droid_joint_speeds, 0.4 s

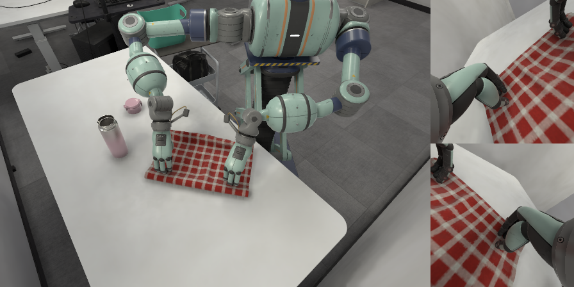R joints 97 94 -117 118 52 -40 45, 451 -461 19, 3 0 -100, 100 -5 3, 13, tips 15 32 125, 21 61 126, 4 61 125, -13 61 122. L joints 76 -12 -93 75 41 -70 69, 505 -245 18, 1 -1 -100, -90 44 -1, 13, tips 15 -32 125, 21 -60 126, 4 -61 125, -12 -61 122. Torso joints 258. Camera 960 -335 740, -64 5 -77, 5 100 2

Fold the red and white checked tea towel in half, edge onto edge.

[-0.02, -0.01, -0.01, -0.01, -0.02, 0.02, 0.02, 0.87, 0.000, 0.000, 0.000, 0.000, 0.000, 0.000, 0.000, 0.000, 0.000, 0.000, 0.000, 0.000, -0.01, -0.01, -0.02, -0.01, -0.04, 0.01, 0.02, 0.86, 0.000, 0.000, 0.000, 0.000, 0.000, 0.000, 0.000, 0.000, 0.000, 0.000, 0.000, 0.000, 0.000]
